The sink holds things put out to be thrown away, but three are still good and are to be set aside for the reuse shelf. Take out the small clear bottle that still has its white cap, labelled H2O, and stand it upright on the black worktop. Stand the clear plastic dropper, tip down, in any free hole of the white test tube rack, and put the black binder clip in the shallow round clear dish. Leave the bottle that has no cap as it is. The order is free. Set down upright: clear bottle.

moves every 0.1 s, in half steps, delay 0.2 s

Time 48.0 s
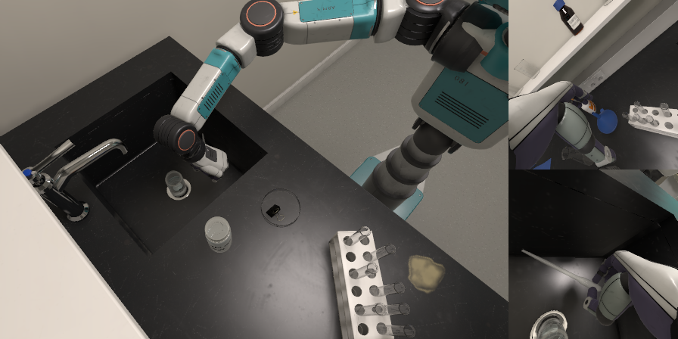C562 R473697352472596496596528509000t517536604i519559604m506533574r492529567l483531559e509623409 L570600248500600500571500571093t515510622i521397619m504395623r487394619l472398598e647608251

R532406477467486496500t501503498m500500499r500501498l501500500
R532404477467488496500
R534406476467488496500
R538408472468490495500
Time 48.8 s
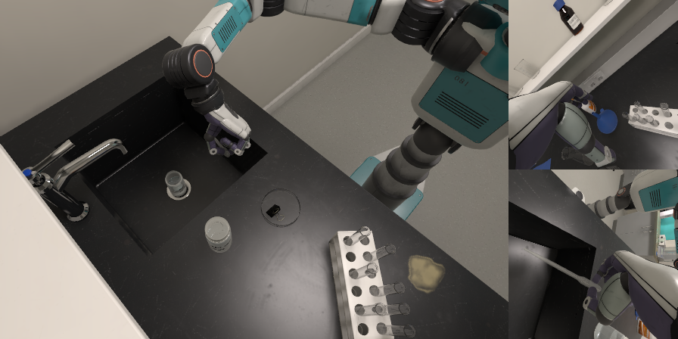C562 R489655339481583447595529511000t518536604i519559604m507533573r492529566l483531559e511613428 L570600248500600500571500571093t515510622i521397619m504395623r487394619l472398598e647608251

R570440454479510488500
R572438455479510488500
R572438455479508488500e500492500
R572440452479508488500e500488500
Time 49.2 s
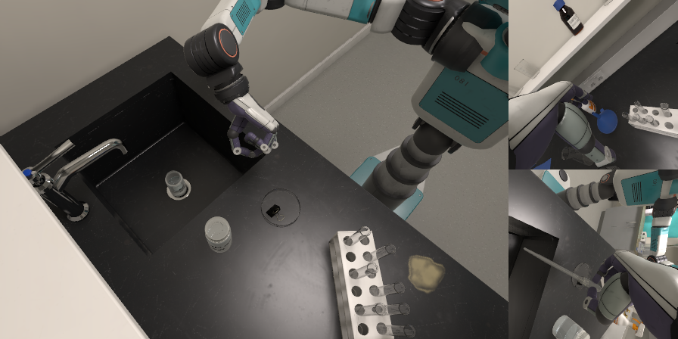C562 R503640328484574434597523502000t518536604i519559604m507533573r492529566l483531559e512611431 L570600248500600500571500571093t515510622i521397619m504395623r487394619l472398598e647608251

R572440452479508488500
R572440455476508488500
R573444454475510490500
R574446452473512491500
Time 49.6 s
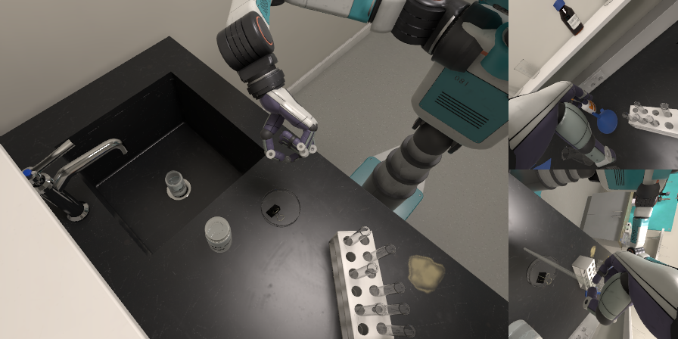C562 R519626317485564424599514492000t518536604i519559604m507533573r492529566l483531559e512608430 L570600248500600500571500571093t515510622i521397619m504395623r487394619l472398598e647608251

R577446452472512493500e497484482
R579448453470512496500e497476482
R576452453471514497500
R565460460474512497500
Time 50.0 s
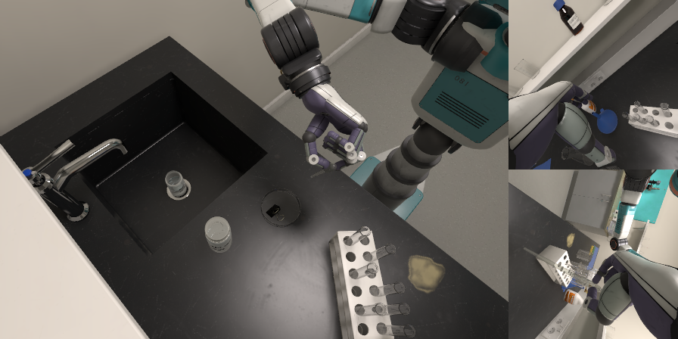C562 R535613306482549415598505482000t518536604i519559604m507533573r492529566l483531559e511607427 L570600248500600500571500571093t515510622i521397619m504395623r487394619l472398598e647608251

R556466465477510497500e499464476
R552472470478508498500e501458473
R547490474483506499500e495490468
R542512477486506499500e488536457 Le500502500
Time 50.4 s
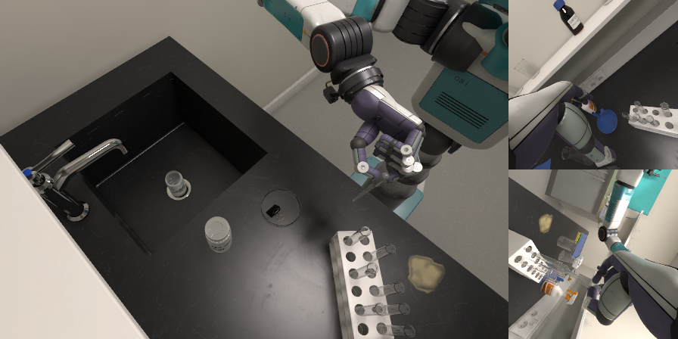C562 R550604297474532409596499472000t518536604i519559604m507533573r492529566l483531559e510599421 L570600248500600500571500571093t515510622i521397619m504395623r487394619l472398598e647608251

R528526481488506498500e486568460
R515534491491504498500e492560478
R504540498e497546495
R499524502
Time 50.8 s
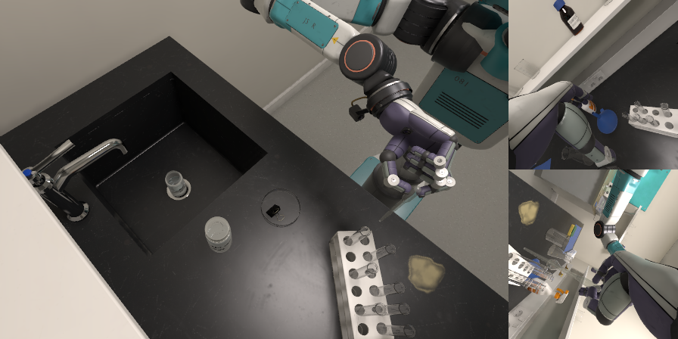C562 R559605292470522407595494468000t518536604i519559604m507533573r492529566l483531559e508604412 L570600248500600500571500571093t515510622i521397619m504395623r487394619l472398598e647608251

R499506502
hold
hold
R490500490500500503500
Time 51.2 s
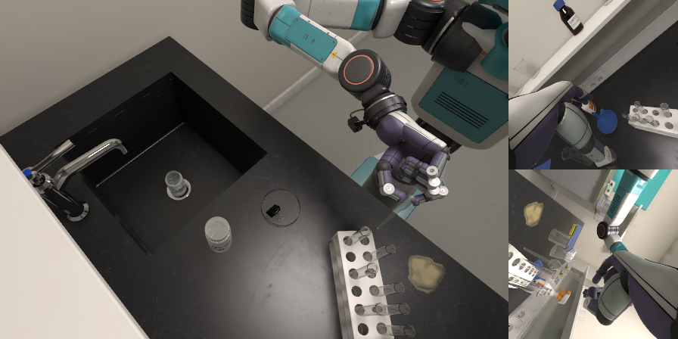C562 R559610291470521407594493468000t518536604i519559604m507533573r492529566l483531559e508610412 L570600248500600500571500571093t515510622i521397619m504395623r487394619l472398598e647608251

R479502481
R479502481499500504500
R486502486
R492512494
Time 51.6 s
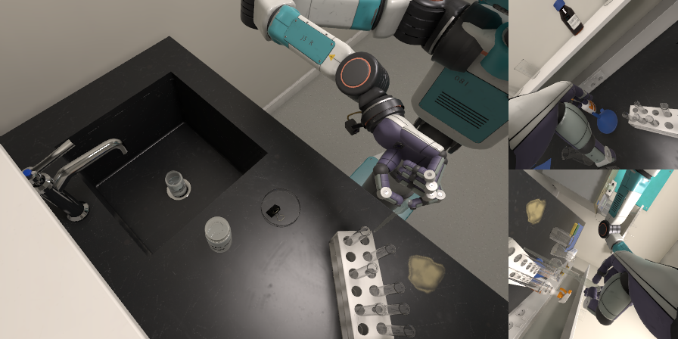C562 R557610289469521407594495468000t518536604i519559604m507533573r492529566l483531559e508609411 L570600248500600500571500571093t515510622i521397619m504395623r487394619l472398598e647608251

R498526499
R500536500
R502544501
R505548507497498503500
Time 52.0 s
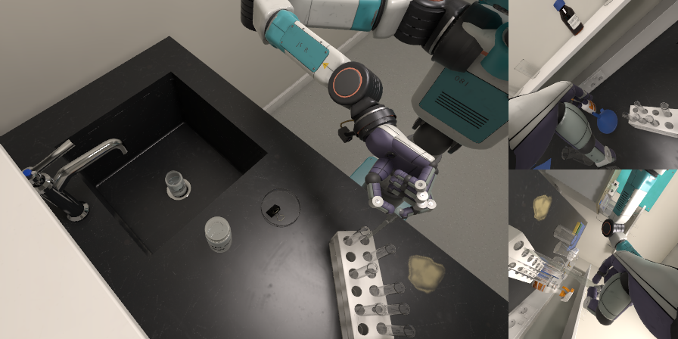C562 R555613287469520407595496468000t518536604i519559604m507533573r492529566l483531559e508611410 L571600248500600500571500571093t515510622i521397619m504395623r487394619l472398598e647608251

R508546509496498505500
R510542510496500505500
R508538509496500505500
R505532507
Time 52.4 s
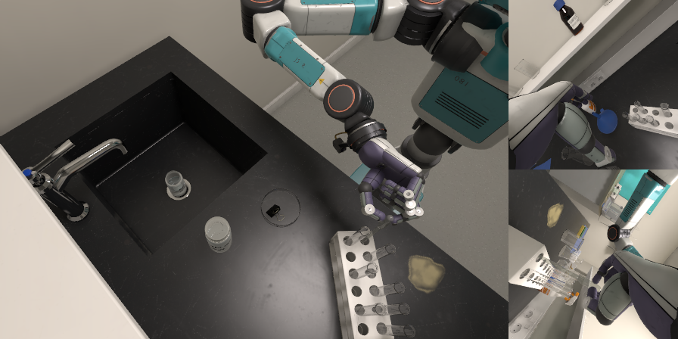C562 R556624288470518406595497469000t518536604i519559604m507533573r492529566l483531559e508620411 L570600248500600500571500571093t515510622i521397619m504395623r487394619l472398598e647608251

R503526503
R502522501
R500518500
R500510500
